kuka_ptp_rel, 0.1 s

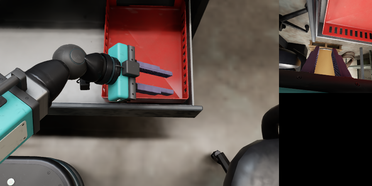R joints 35 66 14 -62 -46 91, 461 -492 159, 4 -81 -59, 100 5 1, 38. Torso joints 316. Camera 225 -411 869, 28 -1 -96, 2 -100 2

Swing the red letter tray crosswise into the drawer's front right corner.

PTP_REL {A1 -0.67, A2 0.18, A3 -2.5, A4 -0.27, A5 -0.75, A6 0.29}
GRIP(67.1)
